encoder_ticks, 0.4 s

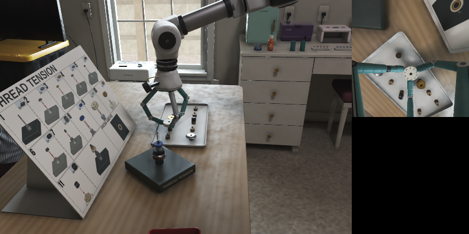R joints 72 39 -91 64 -98 72 -99, 616 -245 3, 0 0 -100, 58 -82 0, 31, tips 0 -22 167, 20 12 167, -19 10 167. Torso joints 471. Base. Camera 300 582 494, 30 -84 -45, -95 -32 -3
2866,2493,1008,2775,936,2867,920,31,0,-22,167,20,12,167,-19,10,167,471,0,0,2048

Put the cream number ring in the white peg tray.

2857,2490,1007,2768,934,2858,917,16,0,-16,165,12,7,163,-11,6,163,471,0,0,2048
